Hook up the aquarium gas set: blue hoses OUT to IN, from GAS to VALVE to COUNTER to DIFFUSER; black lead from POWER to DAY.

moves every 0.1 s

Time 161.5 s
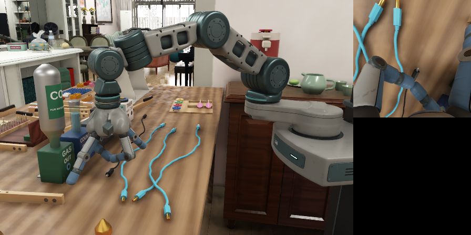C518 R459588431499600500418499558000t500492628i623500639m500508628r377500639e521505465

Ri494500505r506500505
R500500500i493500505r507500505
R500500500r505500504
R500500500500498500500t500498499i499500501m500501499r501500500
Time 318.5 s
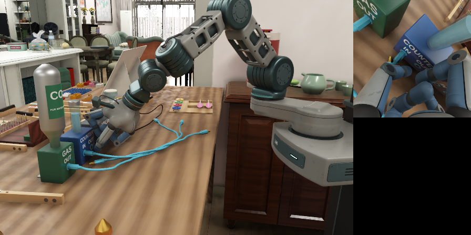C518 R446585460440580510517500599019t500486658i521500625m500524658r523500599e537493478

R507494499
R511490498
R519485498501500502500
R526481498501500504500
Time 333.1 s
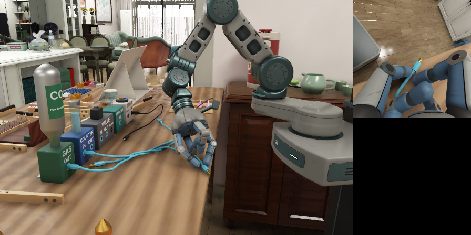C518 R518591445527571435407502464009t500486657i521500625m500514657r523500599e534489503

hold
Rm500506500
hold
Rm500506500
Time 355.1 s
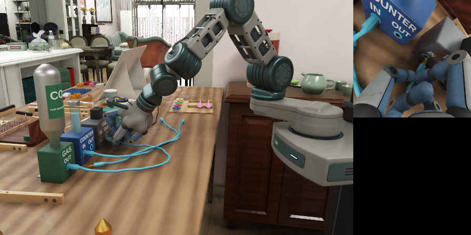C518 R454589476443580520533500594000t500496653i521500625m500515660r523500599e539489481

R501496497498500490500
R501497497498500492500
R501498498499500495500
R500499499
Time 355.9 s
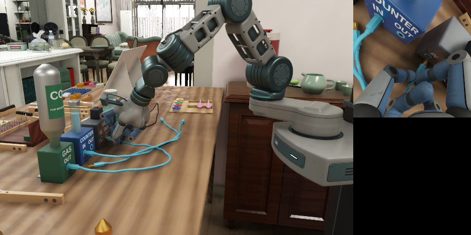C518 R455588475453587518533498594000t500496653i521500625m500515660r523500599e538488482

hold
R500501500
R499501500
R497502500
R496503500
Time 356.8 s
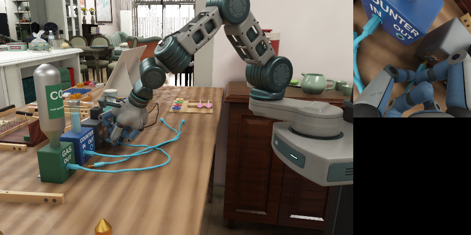C518 R454590475453587518533498594000t500496653i521500625m500515660r523500599e536489481

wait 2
R500500501
hold
R499500502
R497499501
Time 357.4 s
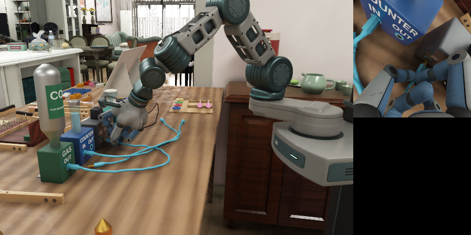C518 R453590475453586518533498594000t500496653i521500625m500515660r523500599e536489482

R497499501
R497499501
R497500501
hold
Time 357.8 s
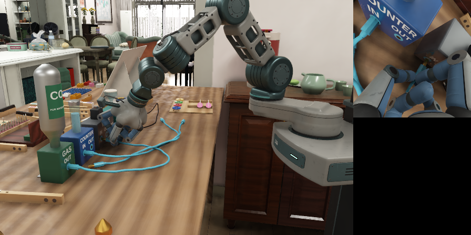C518 R453589475454587518533497595000t500497652i521500625m500515660r523500599e536489482

hold
hold
R498499501500500502500e502503502
R498499501500499503500
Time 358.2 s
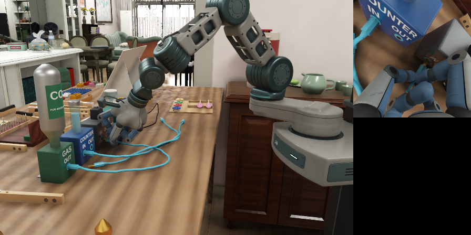C518 R453589475453586518533498595000t500498652i521500625m500516660r523500599e536490482

R499500501500498505500
R500501500501497507500
R501501500502496509500
R502500500502496509500
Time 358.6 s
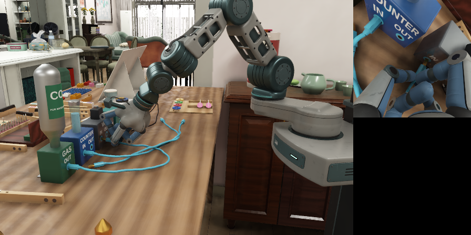C518 R453590475443580517528499596000t500498652i521500625m500516660r523500599e539490482

R502500500501497506500
R502500499500498503500
hold
R500500500500500501500
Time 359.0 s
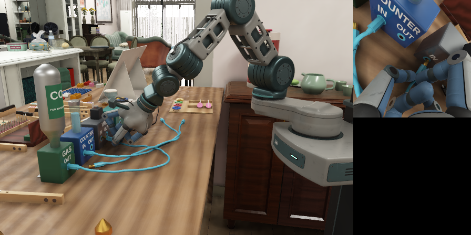C518 R453589475439578516526500597000t500498652i521500625m500516660r523500599e540489482

hold
hold
hold
R500500500500500499500
R500501500500500498500
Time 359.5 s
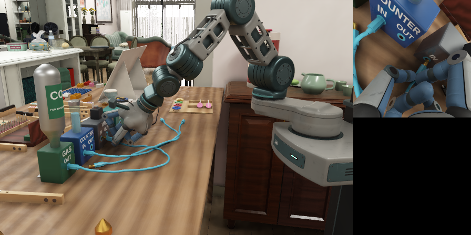C518 R453590475439578516526500596000t500498652i521500625m500516660r523500599e540489482

R500501500499500497500
R500501500499500496500
hold
R500500499500500498500
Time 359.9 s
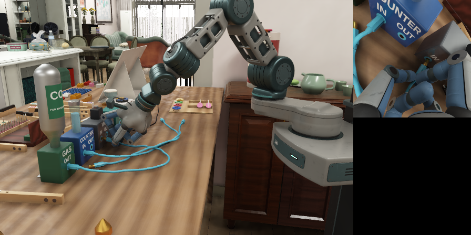C518 R453590475443580516526500596000t500498652i521500625m500516660r523500599e539489483

hold
hold
hold
R500501500
R499501501
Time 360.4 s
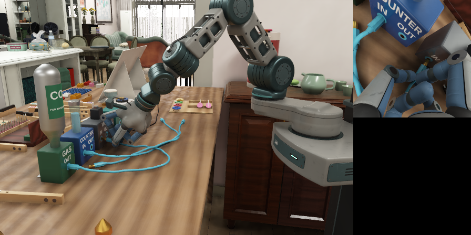C518 R454590475444581516526499596000t500498652i521500625m500516660r523500599e539489483

R499501501
R498501501
R497501501
R497500501
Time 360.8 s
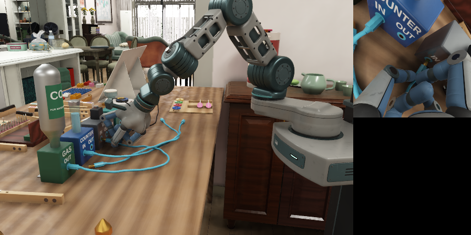C518 R453591475444581516526499596000t500498652i521500625m500516660r523500599e538490483

R497500500
R498500500
hold
hold
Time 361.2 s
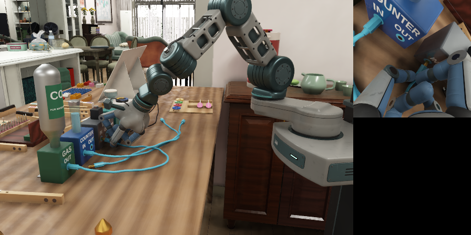C518 R452591476444581516526499596000t500498652i521500625m500516660r523500599e538490483

R499499500
R499498500
R499497500
R499497500
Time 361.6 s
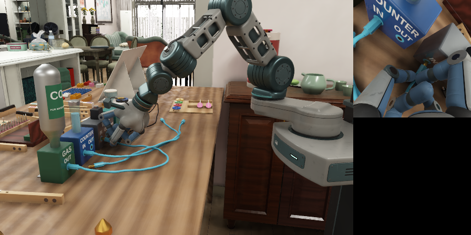C518 R452590476444581516526499596000t500498652i521500625m500516660r523500599e538490483

R499497499
R498497499
hold
hold
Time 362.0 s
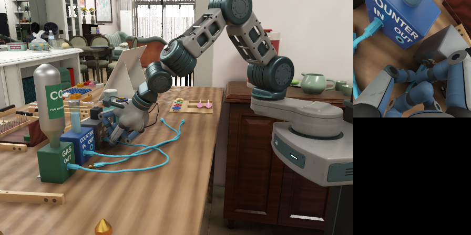C518 R452589475444581516526499596000t500498652i521500625m500516660r523500599e538490483

Rt500489508
Rt500487508
Rt500485508
Rt500496502
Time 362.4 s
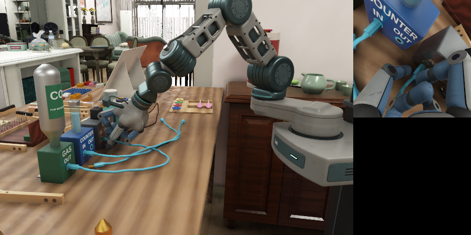C518 R451589475444581516526499596007t500483661i521500625m500509657r523500599e538490483

Rt500504498m500497498
R500500500500500501500t500507497
R500499501500500502500m500497499
R500498501501500503500t500502499
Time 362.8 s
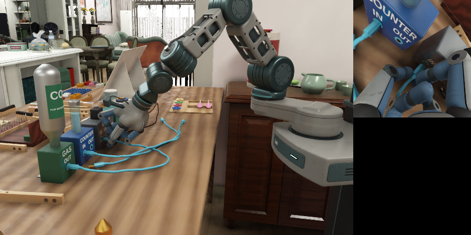C518 R451589476442580516526500596000t500489658i521500625m500507656r523500599e538490483

R499498500501500504500t500501499
R499498500
R499498500500500502500t500502499
R499499501500500502500t500503498
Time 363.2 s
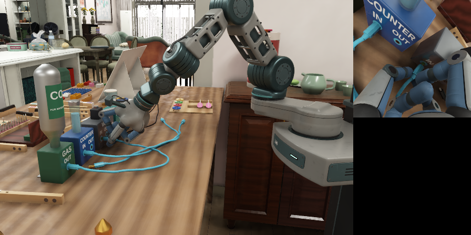C518 R451588476439578516526500596000t500490658i521500625m500507657r523500599e539489483

Rt500504498
Rt500504498
hold
hold
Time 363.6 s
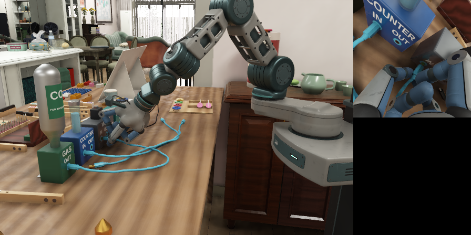C518 R451588476439577516526500596000t500491657i521500625m500507657r523500599e539490483

Rt500495500m500506500
Rt500490501
Rt500490500m500506500
Rt500491500m500506500
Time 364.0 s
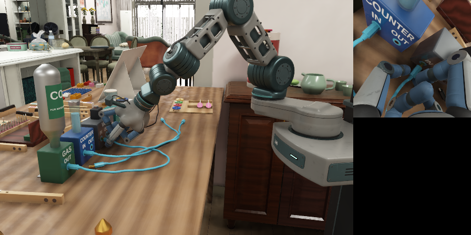C518 R451588476439577517526500596014t500481657i521500625m500514657r523500599e539490483

R500500499t500500501m500506500
Rt500504501m500506500
Rt500505500m500506500
Rt500504500m500508500
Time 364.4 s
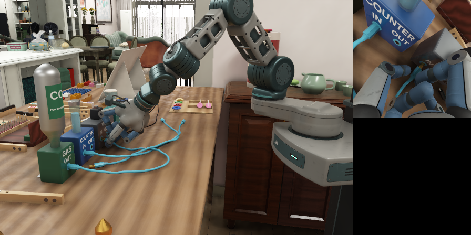C518 R451588476439577517526500596019t500484658i521500625m500521657r523500599e539490483

Rt500502500
Rt500502500
hold
hold
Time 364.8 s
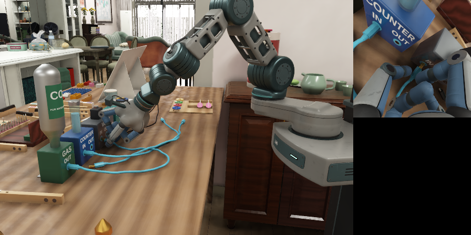C518 R451588476439577517526500596022t500486658i521500625m500527657r523500599e539490483

R501500500501499501500
R502500500501498502500
R504501501501497504500
R505502501501497507500
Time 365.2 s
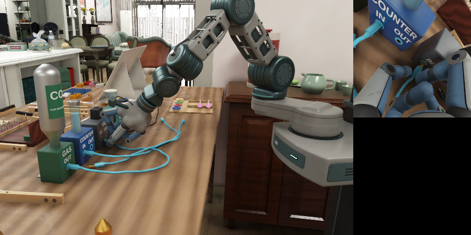C518 R452588476435574516523500597022t500486658i521500625m500527657r523500599e540489483

R506503501502496508500
R506502500502495507500
R504501500502496505500
R502501500501498503500
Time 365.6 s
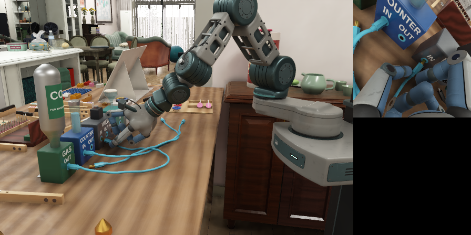C518 R453589476428568513518500598022t500486658i521500625m500527657r523500599e542490482

R501501500
R500500500500500501500
hold
R500500500
hold
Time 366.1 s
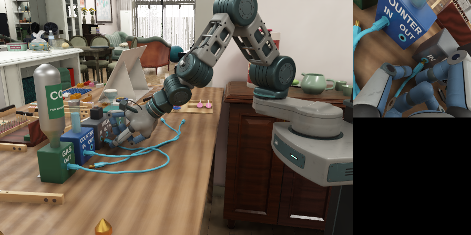C518 R454589476427567513518500598022t500486658i521500625m500527657r523500599e542490482

hold
R500501501
hold
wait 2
Rt500504499m500494501
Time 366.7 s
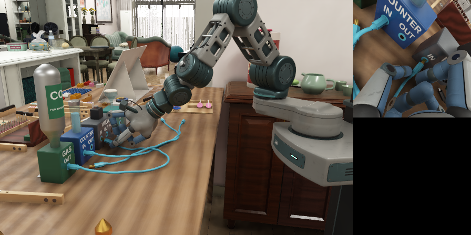C518 R454589476427567513518500598022t500486658i521500625m500527657r523500599e542490482

hold
Rm500494501
Rm500494500
Rm500494500
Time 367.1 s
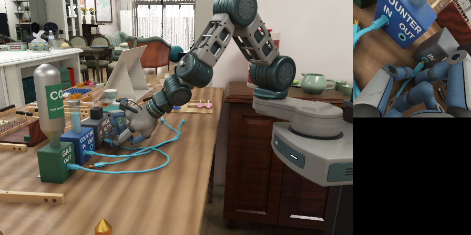C518 R454589476427567513518500598011t500490657i521500625m500520658r523500599e542490482

Rm500494500
Rm500494500
Rm500493499
hold
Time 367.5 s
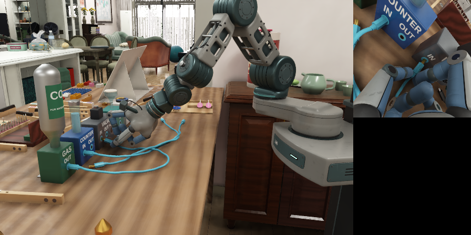C518 R454589476427567513518500598005t500490657i521500625m500513658r523500599e542490482

Rt500502500m500492498
Rt500503500m500492498
Rt500504500m500491497
Rt500505499m500489495
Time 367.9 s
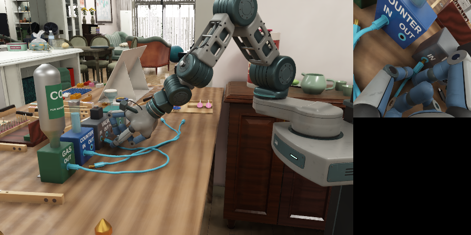C518 R454589476427567513518500598003t500489659i521500625m500512660r523500599e542490482

Rt500506498m500488494
R500499500500500499500t500506496m500489494
R500497500499500498500
R500495500499500497500
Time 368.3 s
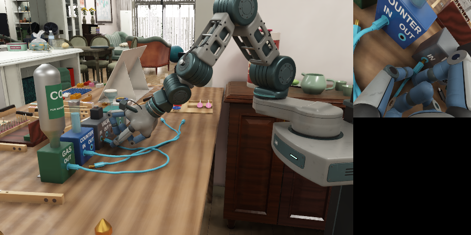C518 R454589476428568513518500598003t500490658i521500625m500512659r523500599e542490483

R499494501499500496500
R499494501499500496500
R498495501499500497500
R497497501500500498500
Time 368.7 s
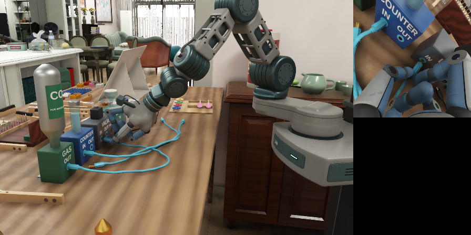C518 R454587476431572512518500598003t500490658i521500625m500511659r523500599e543488485

R495498501500500499500
hold
R497499501
R498500500500500500500
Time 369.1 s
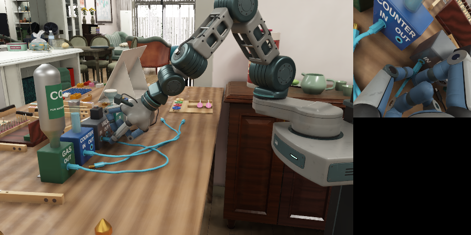C518 R453586477432572512518500598003t500490658i521500625m500511659r523500599e543488485

R499500500
hold
hold
R498500501
hold
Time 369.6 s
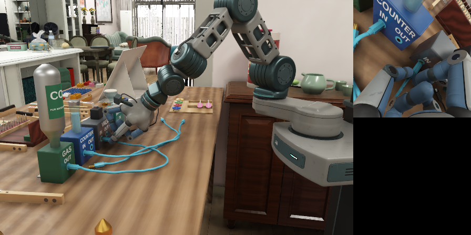C518 R452586477432573512518500598003t500490658i521500625m500511659r523500599e542488485

R496500502
R494500503
R491500504
R490499504
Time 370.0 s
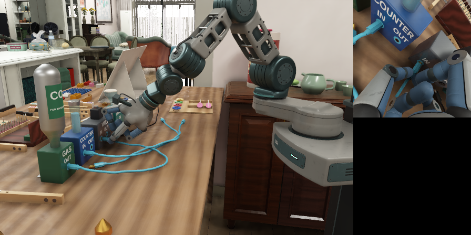C518 R451586477433573512517500598002t500490658i521500625m500511659r523500599e542488486

R489499504t500501499m500498498
R487499504m500496497
R490501504t500502499
R490500504t500503499m500493496
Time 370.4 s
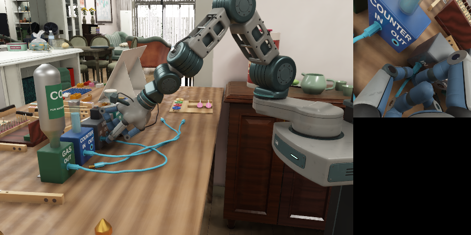C518 R450586477433573512517500599003t500489657i521500625m500512658r523500599e541488486

Rt500505499m500491496
Rm500490496
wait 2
R491501504500501501500
R493501504
R495501503
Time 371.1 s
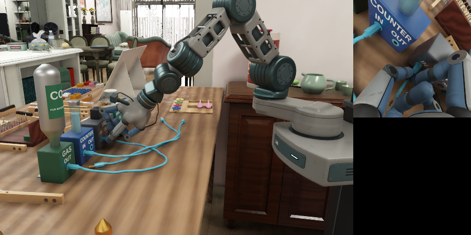C518 R450586477433573512517500599003t500490658i521500625m500512658r523500599e541488486

R497501502500500500500
R498500501
R498500501
R498501501t500501499m500497499
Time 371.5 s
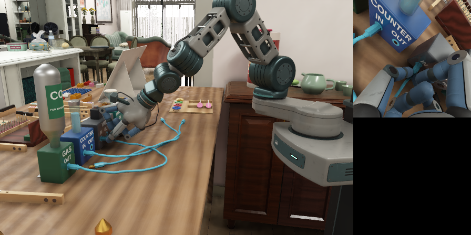C518 R450586477433574512517500599004t500489658i521500625m500512659r523500599e541488486

Rt500502498m500495498
Rt500503497m500493497
Rt500504497m500491496
Rt500506497m500490495
Rt500501497m500506500
Rt500499497
Rt500497498m500506500
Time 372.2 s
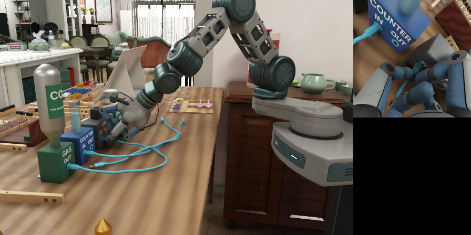C518 R450586477433573512517500599008t500488655i521500625m500515658r523500599e541488486

Rt500495501m500506500
Rt500495504m500507500
Rt500499503
Rt500502501
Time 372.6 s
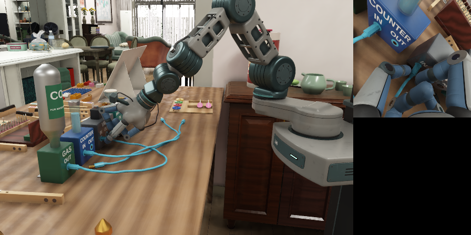C518 R450586477433573512517500599019t500484658i521500625m500522658r523500599e541488486

Rm500502500
hold
hold
R502498500t500502500
R504496500500499500500t500502499
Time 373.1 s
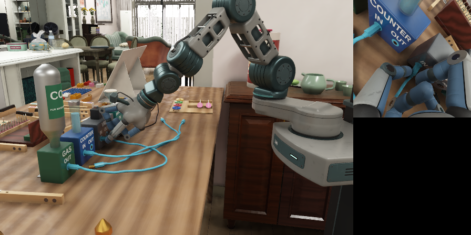C518 R450585477433573512517500599018t500487658i521500625m500524658r523500599e541488486

R509492500500498500500
R514488501500496499500t500499500
R523486502500492498500
R530486504500489498500
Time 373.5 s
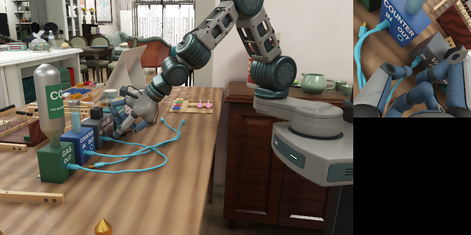C518 R458581478433574506509500600018t500486657i521500625m500524658r523500599e548484490

R534488506500485497500m500501499
R534491507500482496500
R531496508500481497500
R527500508500480497500
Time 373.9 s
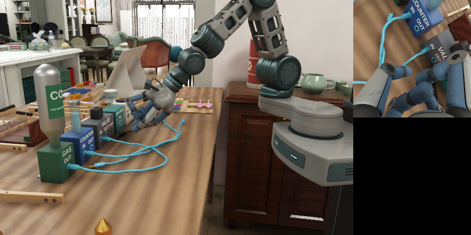C518 R471578481437577490484499599019t500486657i521500625m500524657r523500599e561478501

R524503507500480497500
R522504508500480498500
R521505508500480498500
R521504508500480498500
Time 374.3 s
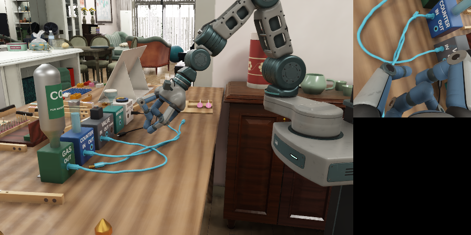C518 R481579483444579474457499590019t500486657i521500625m500524657r523500599e567477510

R520505508501480497500
R520505508501481497500
R517504506500484498500
R514502505500487499500
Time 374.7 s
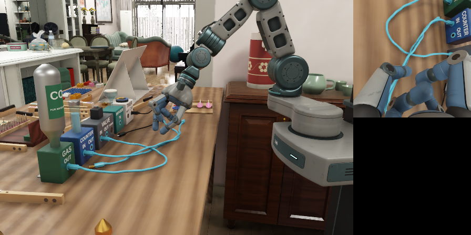C518 R489581486454580462435499576019t500486657i521500625m500524657r523500599e568478516

R509502504500491499500
R505502502500494499500
hold
R501500500
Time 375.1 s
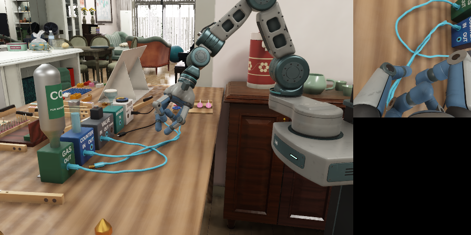C518 R491582486458581459430500571019t500486657i521500625m500524657r523500599e568479518

hold
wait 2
R499501498501499500500
R498503495502498501500
R497507490505495503500
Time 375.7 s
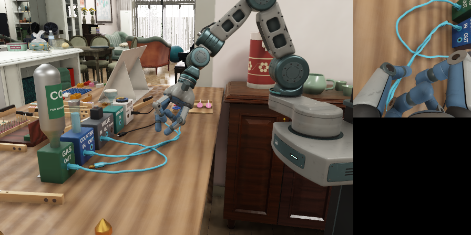C518 R491582486458581459429498570019t500486657i521500625m500524657r523500599e567479517

R497511486508493504500e494503490
R497513485509493504500e492504488
R497513488508494504500e491504489
R497512492506496503500e491503491
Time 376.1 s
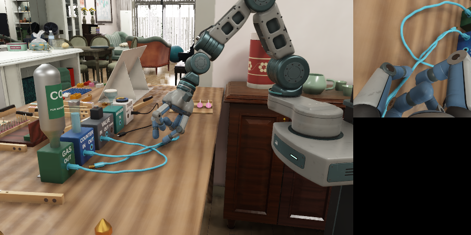C518 R489587480457583465423487562019t500486657i521500625m500524657r523500599e564480513

R498510495503498502500e494503495
R499506498502499501500
R500503499
hold
